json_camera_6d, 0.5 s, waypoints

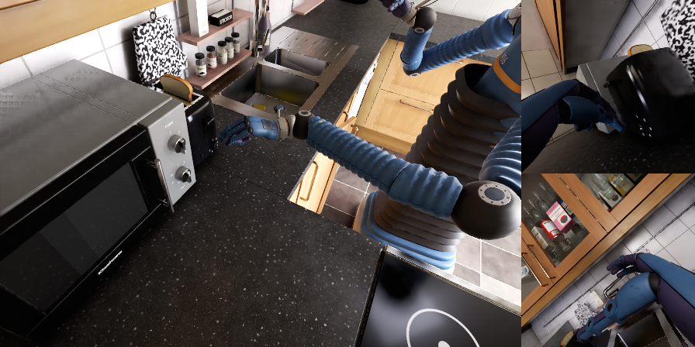R 416 -625 998, -81 28 -52, -47 -84 29, 116, tips 15 -27 139, 23 111 142, 6 111 142, -11 111 137. L -101 -100 852, -84 39 36, 48 25 84, 8, tips 16 -23 145, 15 -57 142, 6 -36 78, -9 -32 70. Camera 645, 6 -68 -73
{"right": {"position": [0.416, -0.625, 0.998], "rotation": [0.357, -0.475, -0.804, -0.469, -0.836, 0.286], "gripper": 0.116, "thumb": [0.015, -0.027, 0.139], "index": [0.023, 0.111, 0.142], "middle": [0.006, 0.111, 0.142], "ring": [-0.011, 0.111, 0.137]}, "left": {"position": [-0.101, -0.100, 0.852], "rotation": [-0.242, -0.885, 0.398, 0.478, 0.248, 0.842], "gripper": 0.008, "thumb": [0.016, -0.023, 0.145], "index": [0.015, -0.057, 0.142], "middle": [0.006, -0.036, 0.078], "ring": [-0.009, -0.032, 0.070]}}

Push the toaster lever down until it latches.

{"right": {"position": [0.416, -0.625, 0.999], "rotation": [0.357, -0.476, -0.804, -0.468, -0.836, 0.287], "gripper": 0.116, "thumb": [0.015, -0.027, 0.139], "index": [0.023, 0.111, 0.142], "middle": [0.006, 0.111, 0.142], "ring": [-0.011, 0.111, 0.137]}, "left": {"position": [-0.104, -0.141, 0.777], "rotation": [-0.043, -0.792, 0.609, 0.663, 0.434, 0.610], "gripper": 0.003, "thumb": [0.014, -0.027, 0.145], "index": [0.015, -0.054, 0.142], "middle": [0.006, -0.035, 0.080], "ring": [-0.009, -0.032, 0.069]}}
